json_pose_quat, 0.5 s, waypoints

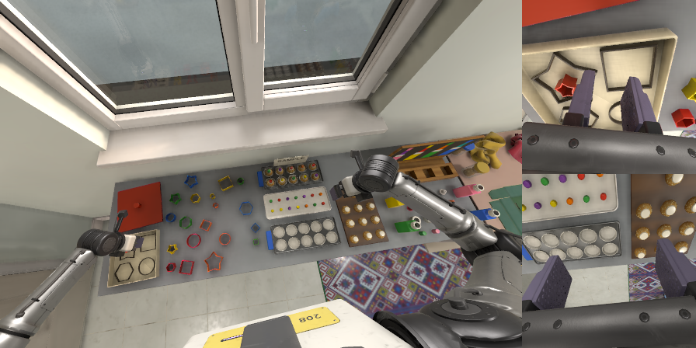R 320 -340 236, 0 0 -100, 0 -100 0, 94. L 325 488 59, 1 -1 -100, -31 -95 0, 32. Head -12 69. Camera 215 -11 839, 36 -7 -93, -20 -98 0
{"right": {"position": [0.320, -0.340, 0.236], "rotation": [0.001, 1.000, 0.000, 0.000], "gripper": 0.094}, "left": {"position": [0.325, 0.488, 0.059], "rotation": [0.002, 0.988, -0.156, 0.008], "gripper": 0.032}, "head": [-0.202, 1.200]}

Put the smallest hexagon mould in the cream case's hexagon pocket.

{"right": {"rotation": [0.000, 1.000, 0.000, 0.000]}, "left": {"position": [0.378, 0.304, 0.060], "rotation": [0.000, 0.993, -0.120, 0.004]}, "head": [-0.204, 1.200]}
